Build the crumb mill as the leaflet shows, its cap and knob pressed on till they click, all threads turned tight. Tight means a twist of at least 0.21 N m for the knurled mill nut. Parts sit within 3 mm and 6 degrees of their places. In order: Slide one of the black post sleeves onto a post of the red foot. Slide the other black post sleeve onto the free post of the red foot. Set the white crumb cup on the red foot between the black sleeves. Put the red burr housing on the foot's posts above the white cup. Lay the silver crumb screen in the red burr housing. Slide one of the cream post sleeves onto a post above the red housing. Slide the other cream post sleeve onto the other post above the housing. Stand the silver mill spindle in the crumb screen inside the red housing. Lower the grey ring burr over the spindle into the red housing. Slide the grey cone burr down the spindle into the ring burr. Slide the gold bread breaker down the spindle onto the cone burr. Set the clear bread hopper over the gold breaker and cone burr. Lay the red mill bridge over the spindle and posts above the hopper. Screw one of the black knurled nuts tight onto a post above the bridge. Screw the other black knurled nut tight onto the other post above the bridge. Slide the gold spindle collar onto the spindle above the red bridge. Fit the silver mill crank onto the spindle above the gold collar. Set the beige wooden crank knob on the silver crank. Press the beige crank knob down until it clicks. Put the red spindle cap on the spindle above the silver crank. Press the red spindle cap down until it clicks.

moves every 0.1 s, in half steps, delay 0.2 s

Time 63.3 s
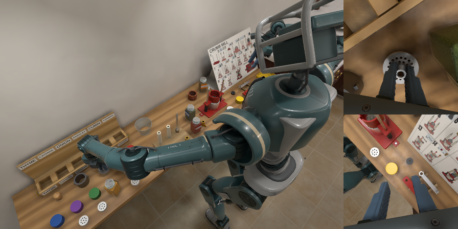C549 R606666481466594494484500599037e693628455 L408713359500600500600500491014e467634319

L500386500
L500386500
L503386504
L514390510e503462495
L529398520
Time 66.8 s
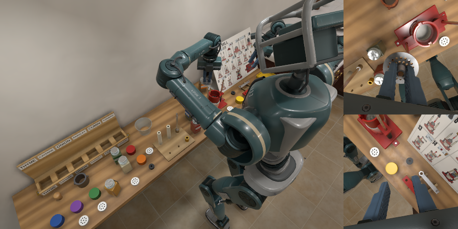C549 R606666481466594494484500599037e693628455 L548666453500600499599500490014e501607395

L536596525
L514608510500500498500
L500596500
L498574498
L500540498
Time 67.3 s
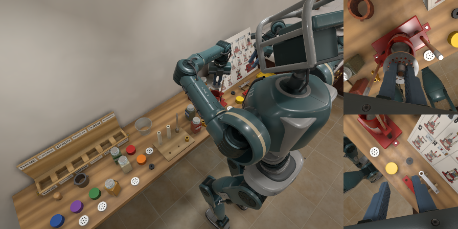C549 R606666481466594494484500599037e693628455 L557686459501600498599499490014e509619403

L500514500
hold
hold
L498508498
L498518498502502500500
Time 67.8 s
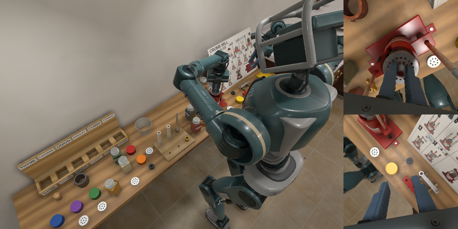C549 R606666481466594494484500599037e693628455 L557693459501600499599499490014e509622403

L498520498
L500514498
L500510500
L500508500
L500506500
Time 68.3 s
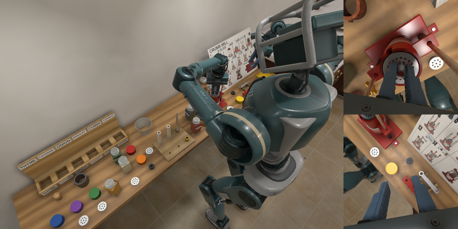C549 R606666481466594494484500599037e693628455 L557697458501600500599499489014e508624403

hold
hold
hold
L500520500
L500540500
L500540500
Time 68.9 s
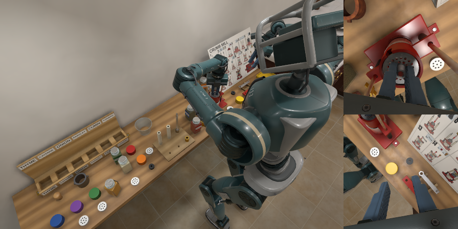C549 R606666481466594494484500599037e693628455 L557699458501600500599499489014e508625403

L500524502
L500510500
hold
hold
L500504500500500500510
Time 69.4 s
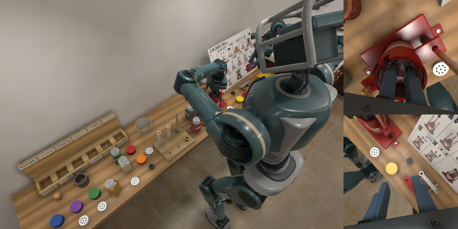C549 R606666481466594494484500599037e693628455 L557705458501600500599499489014e509628403

L500504500500500500507
hold
hold
L500498500
L500474500
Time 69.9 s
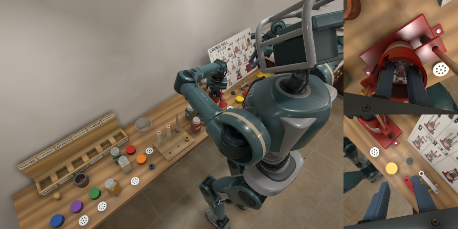C549 R606666481466594494484500599037e693628455 L557705458501600500599499489021e509628404

L498446500500500498525
L498424500500504500500
L500412500502508500500
L500402500504514499500
L491398495506520501500
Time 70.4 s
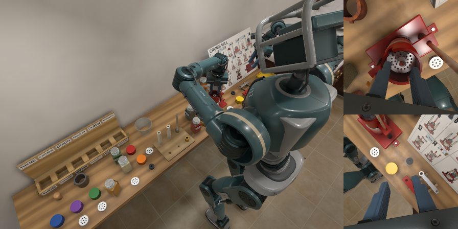C549 R606666481466594494484500599037e693628455 L557691458501600500599499486040e508621402

L473408480506524501500
L452426461506524499500e442454450
L431458445506524497500e424470434
L420484437506522497500
L417500431504520497500
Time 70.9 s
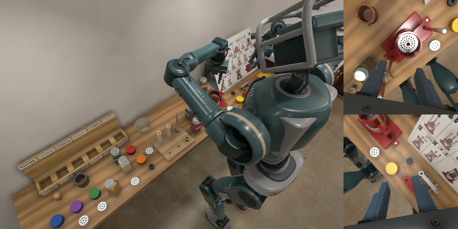C549 R606666481466594494484500599037e693628455 L546670450503600507594500465046e496609392

L417500431504520497500
L417502431504520497500
L415502431504520497500
L417508431504520497500
L417512431504520497500
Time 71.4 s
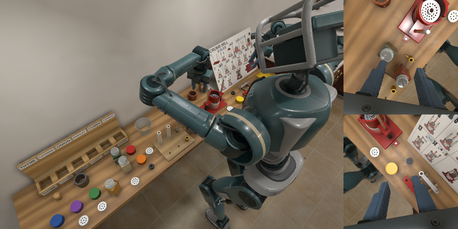C549 R606666481466594494484500599037e693628455 L523670432507599510586500448046e476611368

L419522431504520497500
L421532433504520497500e473526399
L424542436502520498500
L427550440502520498500
L429556440503520495500
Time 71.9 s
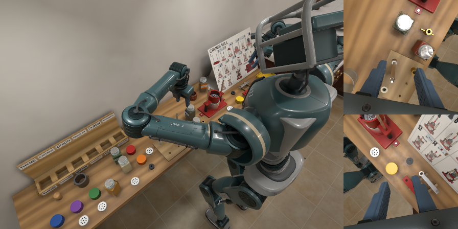C549 R606666481466594494484500599037e693628455 L503678415511599513575500434046e467618341

L433556441503520495500
L444548451504518497500
L458536464502514500500
L475520481
hold
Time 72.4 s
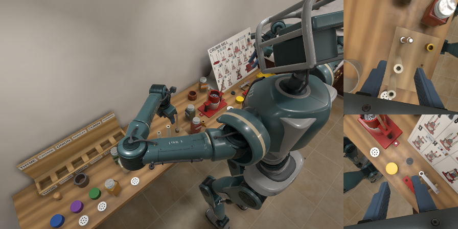C549 R606666481466594494484500599037e693628455 L489689403516598514564500423046e467627322

hold
hold
hold
L504524499500500498500
L506548501
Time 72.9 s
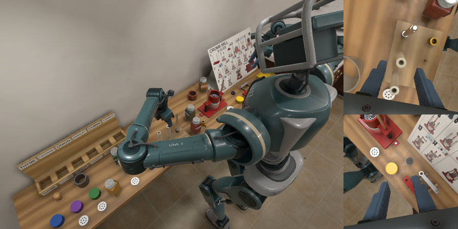C549 R606666481466594494484500599037e693628455 L488690403516598514564500423046e467627321

L506562501e498514512
L505558503
L505546503
L502530502
L500514502
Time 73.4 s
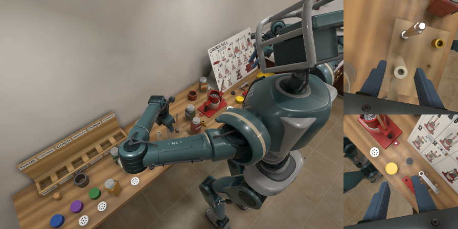C549 R606666481466594494484500599037e693627455 L489704403517598513564499423046e466631324

hold
hold
L500500500500500500467
hold
hold
hold
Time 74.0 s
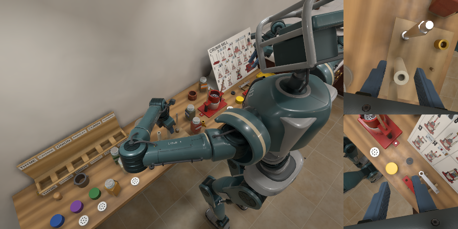C549 R606666481466594494484500599037e693627455 L489705403517598513564500423036e466631324

hold
hold
L500494500
L500472500500500500493
L500446500
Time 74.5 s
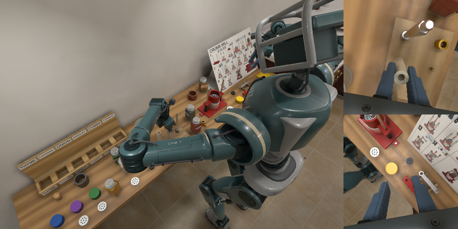C549 R606666481466594494484500599037e693627455 L489705403517598513564500423019e466631324

L505428503
L507418505500500500504
L512406510
L516396514e502458512
L518390516
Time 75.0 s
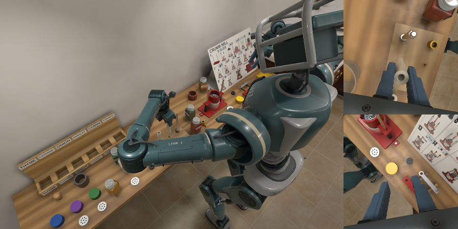C549 R606666481466594494484500599037e693627455 L490689404516598514564500423019e467626323

L519388517
L524390523
L534400527
L550418541
L567438555e509456574
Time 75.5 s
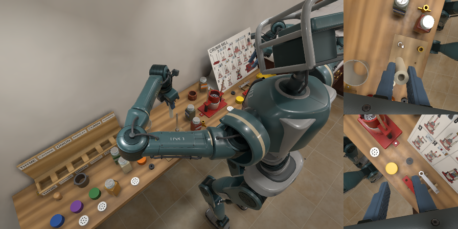C549 R606666481466594494484500599037e692629455 L497658409516598513564500423019e467615330

L579466567e515458589
L583488573e519468592
L585502572e526478593
L587504572502500498500e532484594
L587504572e538488594
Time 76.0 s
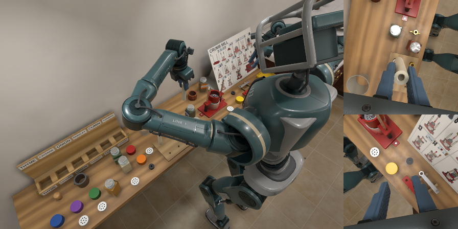C549 R606666481466594494484500599037e693628455 L517650426516598512564499423019e472605353

L588506574e546488592
L588506574e554488591
L587504572502502500500e559490586
L587504570
L585506572
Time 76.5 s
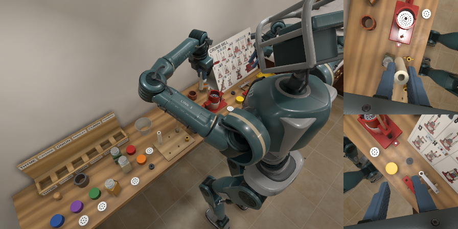C549 R606666481466594494484500599037e693628455 L538651443517598513564499423019e485602377

L585506572
L583504571
L571502560
L555502545
L528502524
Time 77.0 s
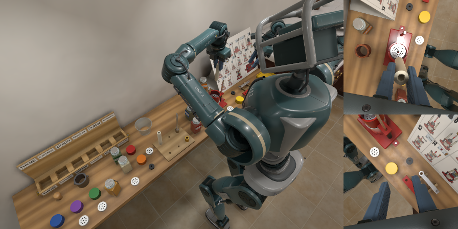C549 R606666481466594494484500599037e693628455 L562652462517598513563499422019e505603396

L509500509
hold
hold
L514504510
L525510521
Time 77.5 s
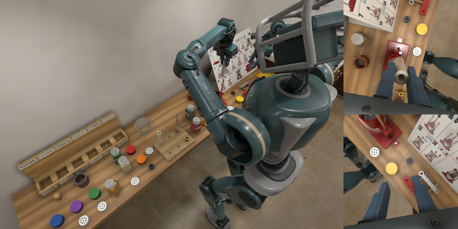C549 R606666481466594494484500599037e693628455 L566653465517598513563499422019e509603399

L521518517
L509522507500500502500
L500522500
L500520500
L500518500
